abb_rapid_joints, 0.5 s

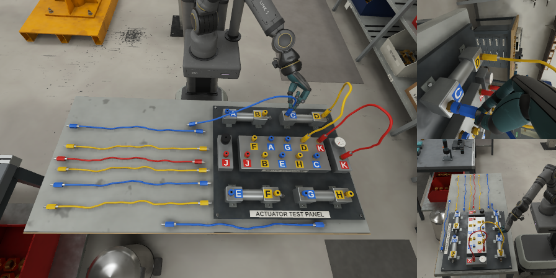R joints -22 15 20 105 -55 12 -1, 496 320 931, 65 -17 -74, 26 96 1, 0, tips 11 31 104, 14 45 106, 6 38 53. Torso joints 429. Base. Camera 907 -13 1482, -44 5 -89, 0 100 5
MoveAbsJ [-22.2,14.8,19.9,104.6,-55.0,12.0,-1.0], vmax, fine, tool0;
g_MoveTo 0.0;
Set_thumb [10.9,31.2,104.1];
Set_index [13.6,45.0,105.9];
Set_middle [5.6,37.5,53.0];
Set_torso [428.8];
Set_base [0.0,0.0,0.0];

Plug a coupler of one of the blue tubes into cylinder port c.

MoveAbsJ [-24.9,16.4,16.6,105.1,-59.0,10.7,3.2], vmax, fine, tool0;
g_MoveTo 0.3;
Set_thumb [15.3,55.2,93.5];
Set_index [18.6,18.9,91.9];
Set_middle [5.6,37.0,53.1];
Set_base [-0.1,-0.1,0.0];
